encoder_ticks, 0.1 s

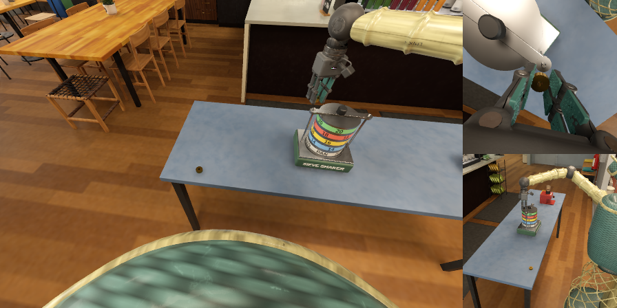R joints 113 39 71 95 108 84 -151, 790 -161 296, 0 1 -100, -39 92 1, 25. Torso joints 657. Base. Camera 126 16 701, 62 13 -77, 21 -98 0
3332,2489,2859,3125,3272,3008,330,25,657,0,0,2048

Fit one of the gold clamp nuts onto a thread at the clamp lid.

3333,2494,2858,3133,3270,3007,333,0,657,0,0,2048
